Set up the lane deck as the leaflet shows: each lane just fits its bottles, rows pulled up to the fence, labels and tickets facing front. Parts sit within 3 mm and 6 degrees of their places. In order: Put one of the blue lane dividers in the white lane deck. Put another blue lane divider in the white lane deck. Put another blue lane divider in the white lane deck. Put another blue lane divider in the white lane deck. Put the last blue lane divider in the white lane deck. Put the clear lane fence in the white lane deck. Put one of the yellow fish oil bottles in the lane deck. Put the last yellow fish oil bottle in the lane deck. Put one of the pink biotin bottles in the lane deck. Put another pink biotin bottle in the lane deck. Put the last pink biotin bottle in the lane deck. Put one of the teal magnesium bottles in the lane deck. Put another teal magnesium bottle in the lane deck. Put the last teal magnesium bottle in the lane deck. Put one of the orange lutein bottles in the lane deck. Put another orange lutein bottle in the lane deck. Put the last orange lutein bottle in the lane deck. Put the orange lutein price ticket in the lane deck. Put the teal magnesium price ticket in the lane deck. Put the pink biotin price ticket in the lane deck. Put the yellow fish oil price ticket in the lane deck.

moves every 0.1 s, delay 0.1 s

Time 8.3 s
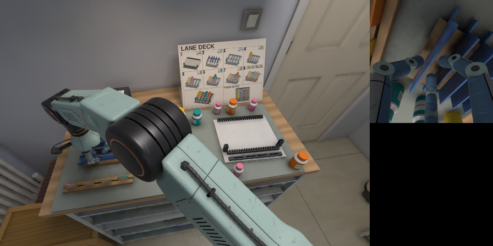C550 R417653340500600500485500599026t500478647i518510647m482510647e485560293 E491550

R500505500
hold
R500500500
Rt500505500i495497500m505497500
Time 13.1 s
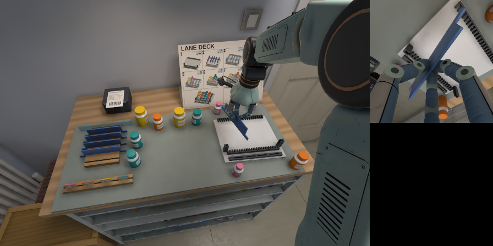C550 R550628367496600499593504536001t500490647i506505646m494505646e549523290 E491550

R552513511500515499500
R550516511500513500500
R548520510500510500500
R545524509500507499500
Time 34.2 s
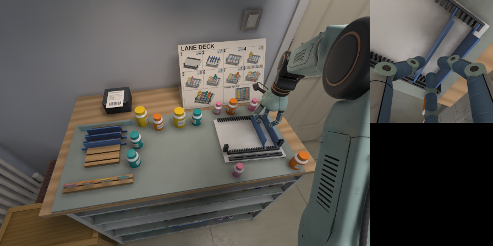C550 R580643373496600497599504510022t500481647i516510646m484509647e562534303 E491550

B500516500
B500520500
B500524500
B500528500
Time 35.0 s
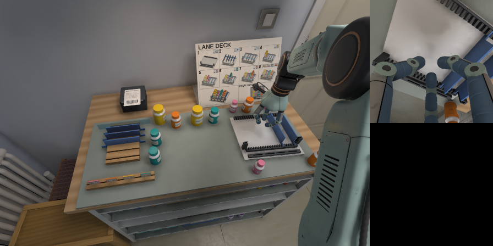C550 R580643373496600497599504510022t500481647i516510646m484509647e564534304 E491550

B500537500
B500537500
B500536500
B500536499
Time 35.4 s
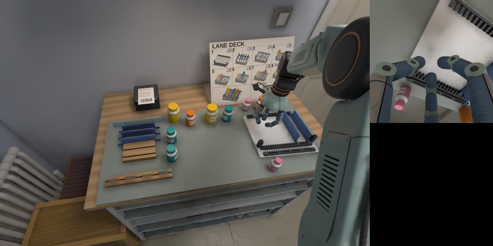C550 R580643373496600497599504510022t500481647i516510646m484509647e564534304 E491550

B500534499
B499532500
B499529500
B500526500
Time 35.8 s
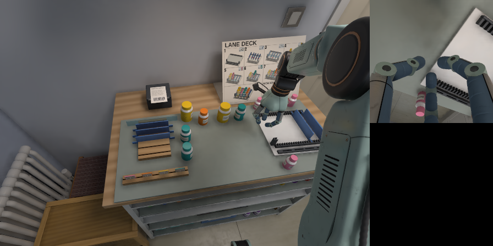C550 R580643373496600497599504510022t500481647i516510646m484509647e564534304 E491550

R501500500 B500523500
B500519500
B500515500
B500510500
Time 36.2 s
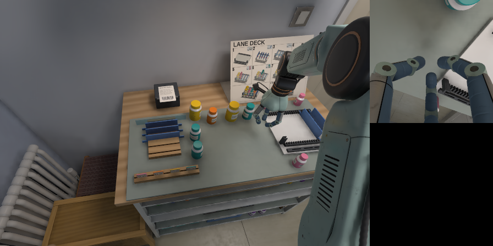C550 R580643373496600497599504510022t500481647i516510646m484509647e563534304 E491550

B500505500
hold
hold
hold
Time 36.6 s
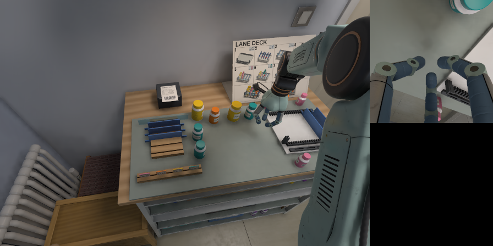C550 R580643373496600497599504510022t500481647i516510646m484509647e562534303 E491550

hold
hold
E493500
E476500
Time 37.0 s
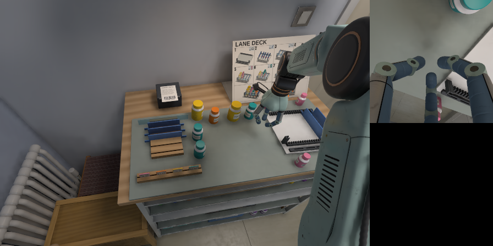C550 R580643373496600497599504510022t500481647i516510646m484509647e562534303 E491550

E460500
E458500
hold
hold
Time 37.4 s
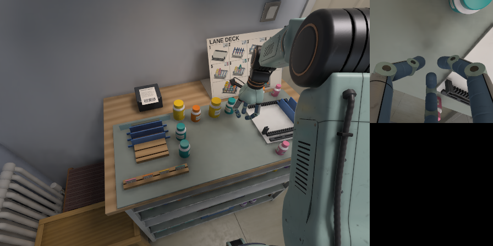C550 R558643384497600497597504525022t500481647i516510646m484509647e551534312 E483550

hold
hold
hold
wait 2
R495495499
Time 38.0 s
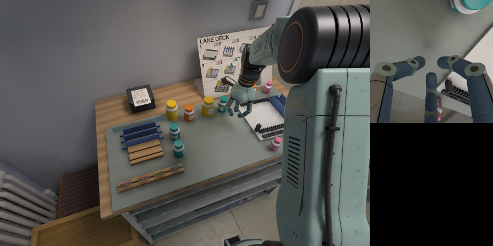C550 R554643385497600496596504527022t500481647i516510646m484509647e548534313 E481550

R488491497500499500500t500498500i503501500m497502500
R476490493500495500500
R465490491500491500500t500498500
R456491489500484500500
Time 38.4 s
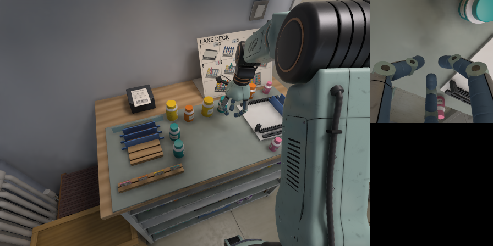C550 R546639383497600497595504532026t500479647i518511646m482511647e546532311 E481550

R452494488500478500500
R448496487501473500500
R447497486501471500500
R447498487501470500500
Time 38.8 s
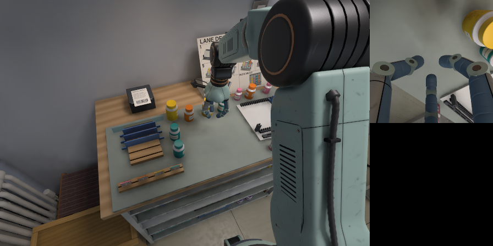C550 R525637378499600497578503563027t500479647i519511646m481511647e538529307 E481550

R448500487501470500500
R448502487500470501500
R448502487500470501500
R449503487501471501500
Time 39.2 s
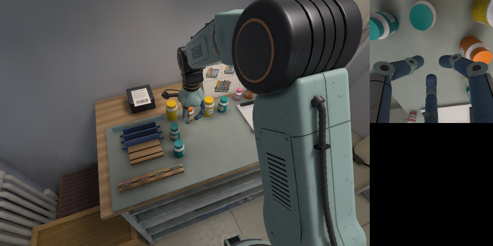C550 R502637373501600498542502591028t500479647i519511646m481511647e529528304 E481550

R447504487501471501500
R448505487500471501500
R449506487500471501500
R449509487501473501500
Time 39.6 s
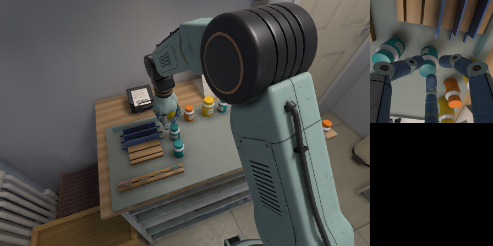C550 R479639367501600499498501600028t500479647i519511646m481511647e519531303 E481550

R452511488501478501500
R457512490500484501500
R466512492500491501500
R478513494500496501500
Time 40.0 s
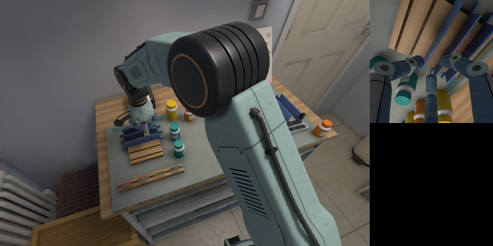C550 R459644362501600500469501595028t500479647i519511646m481511647e509537304 E481550

R489511497
R495507499
hold
hold
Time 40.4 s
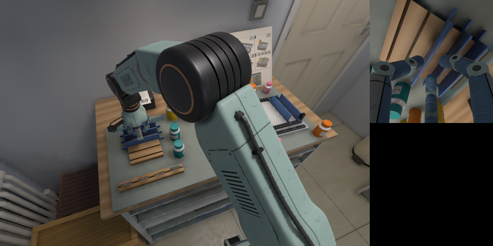C550 R454648361500600500467500595028t500479647i519511646m481511647e505540305 E481550

hold
hold
R501508501
R502516501
R501518500
